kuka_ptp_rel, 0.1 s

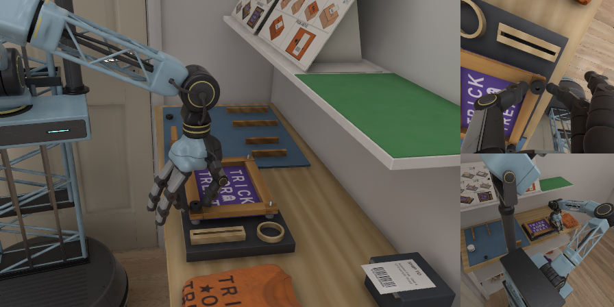R joints 2 58 68 102 -60 65 169, 553 446 88, 0 0 -100, 13 -99 0, 34, tips 0 -29 176, 30 98 175, 0 28 178, -30 98 175. Torso joints 467. Base. Camera 1329 225 621, -83 32 -45, 34 94 4

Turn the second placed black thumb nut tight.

PTP_REL {A1 0.64, A2 1.34, A3 1.66, A4 -0.03, A5 -1.44, A6 1.43, A7 -7.76}
GRIP(34.6)
SET_thumb({thumb_x 0.0, thumb_y -0.9, thumb_z 0.1})
SET_ring({ring_x 0.0, ring_y 3.1, ring_z -2.4})
